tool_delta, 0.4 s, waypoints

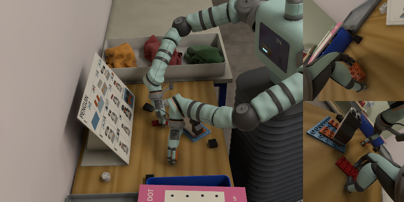R -27 1085 1121, 0 100 -2, 14 -2 -99, 17, tips 14 18 90, 14 58 92, 5 38 53. L 11 1066 922, 0 100 0, 14 0 99, 60, tips 13 -3 104, 20 -75 105, 5 -75 105. Base. Camera 1083, -4 65 76, 100 7 0

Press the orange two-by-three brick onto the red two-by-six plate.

R500500504500500500485t500513495i502485493m500500500 L500500503500500500485t500492500i500508500m500508500 B500500500
